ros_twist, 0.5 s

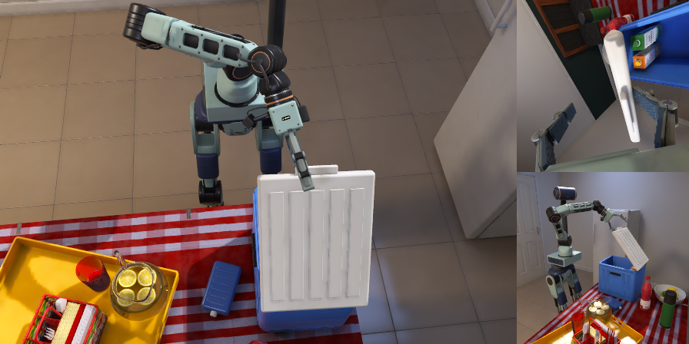R 559 116 613, 76 25 -60, -63 8 -77, 120. Camera 1095 -66 1602, -50 7 -86, 10 99 2

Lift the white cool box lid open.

twist: {linear: {x: 0.194, y: -0.091, z: 0.056}, angular: {x: 0.99, y: 0.00, z: 0.18}}
gripper: {position: 0.120}
